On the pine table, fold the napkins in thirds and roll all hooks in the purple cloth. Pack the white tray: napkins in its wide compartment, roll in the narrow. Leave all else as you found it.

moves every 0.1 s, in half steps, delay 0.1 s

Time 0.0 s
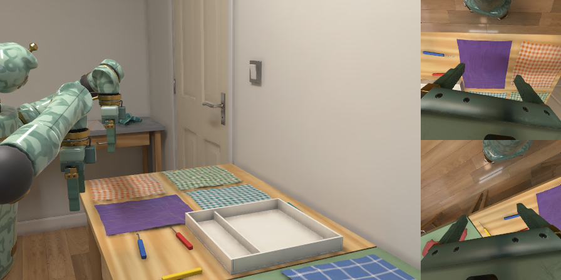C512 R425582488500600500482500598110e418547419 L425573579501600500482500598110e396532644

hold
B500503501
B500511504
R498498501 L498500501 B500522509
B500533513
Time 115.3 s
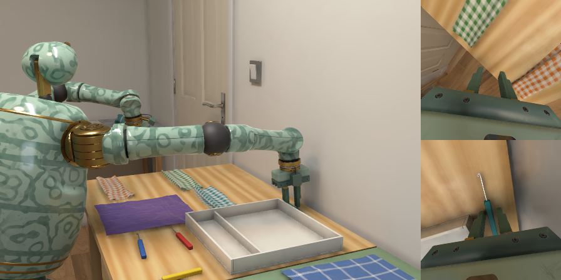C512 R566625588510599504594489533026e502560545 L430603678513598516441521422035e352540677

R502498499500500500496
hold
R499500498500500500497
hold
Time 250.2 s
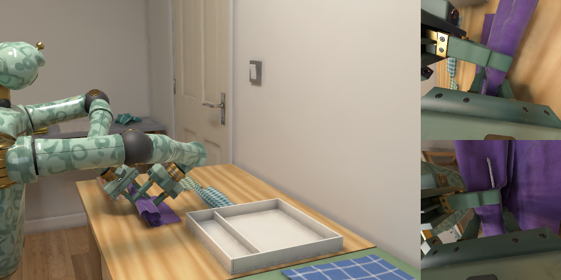C512 R447616571429567481562574527047e452561521 L448618583565574517432567470027e399547638

L499500498498500504495
L499500498498500504504
hold
L499502498500500503504
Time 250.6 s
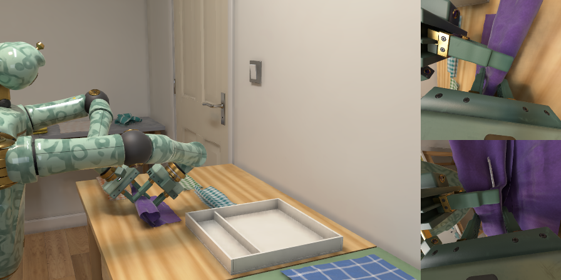C512 R447616571428567481562574527047e452561521 L448618583565574517432567470024e399547638

hold
L498502497498500504504
hold
L499500498498502504504
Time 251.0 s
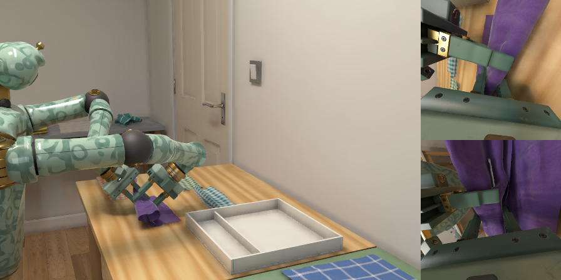C512 R447616571429567480562574527047e452561521 L448618583565574517432567470020e399547638

L499500498
L499500498500500503500
hold
hold
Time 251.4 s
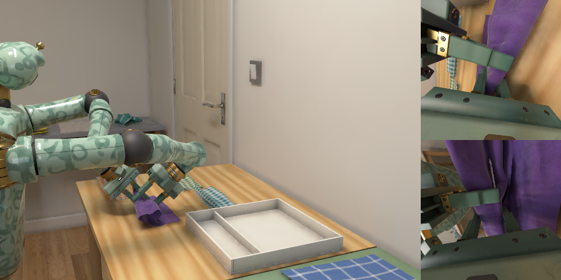C512 R447616571429567480562574527047e452560521 L448618583565574517431567470019e399547638

hold
hold
hold
hold
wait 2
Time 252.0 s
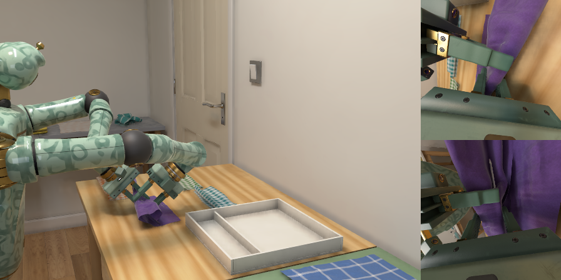C512 R447616571429567480562574527047e452560521 L448618583565574517431567470019e399547638

hold
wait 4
L499500496498500501504
hold
hold
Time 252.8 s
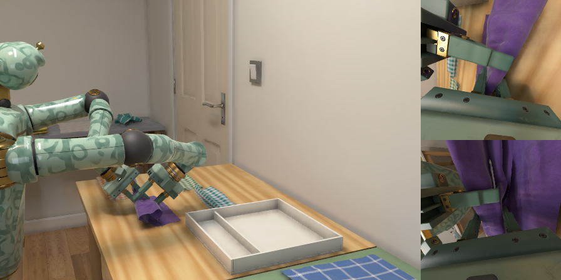C512 R447616571429567480562574527047e452560521 L448618583565574517432567470019e399547637

hold
hold
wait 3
R500498503502500499509
hold
